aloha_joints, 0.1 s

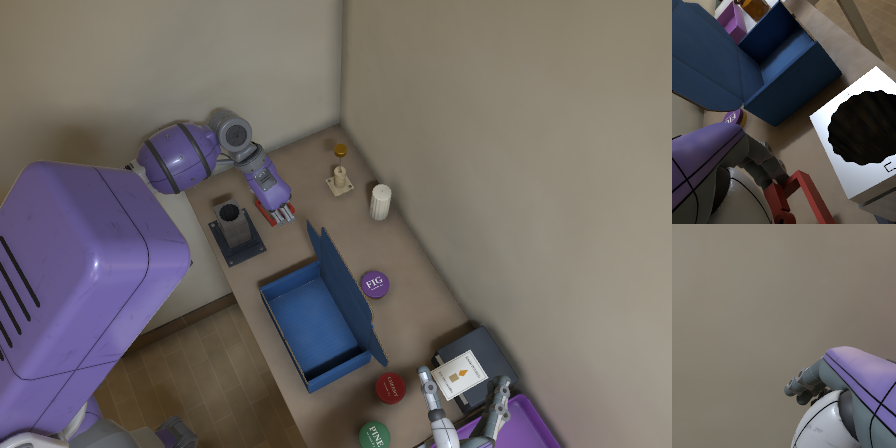R joints 8 23 29 139 -134 52 -79, 452 -287 386, 73 68 9, 67 -68 -30, 96, tips 15 -12 123, 21 106 124, 4 106 125, -13 107 122. L joints 57 33 -30 65 73 -80 -94, 538 243 63, 22 10 -97, 8 99 12, 60, tips 15 -7 124, 23 -81 125, 7 -81 125, -10 -43 56. Torso joints 489. Base. Camera 196 -296 1177, 33 33 -89, 73 -68 1
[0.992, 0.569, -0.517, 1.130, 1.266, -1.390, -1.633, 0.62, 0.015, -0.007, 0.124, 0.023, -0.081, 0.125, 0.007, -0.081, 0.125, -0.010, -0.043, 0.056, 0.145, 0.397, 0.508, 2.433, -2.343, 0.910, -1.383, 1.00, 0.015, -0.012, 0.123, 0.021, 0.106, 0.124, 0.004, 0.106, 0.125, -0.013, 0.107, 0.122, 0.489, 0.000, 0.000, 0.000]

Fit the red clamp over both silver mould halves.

[0.998, 0.587, -0.511, 1.176, 1.272, -1.417, -1.597, 0.47, 0.018, -0.048, 0.115, 0.021, -0.059, 0.121, 0.006, -0.060, 0.119, -0.010, -0.043, 0.056, 0.144, 0.396, 0.509, 2.434, -2.342, 0.910, -1.383, 1.00, 0.015, -0.012, 0.123, 0.021, 0.106, 0.124, 0.004, 0.106, 0.125, -0.013, 0.107, 0.122, 0.489, 0.000, 0.000, 0.000]
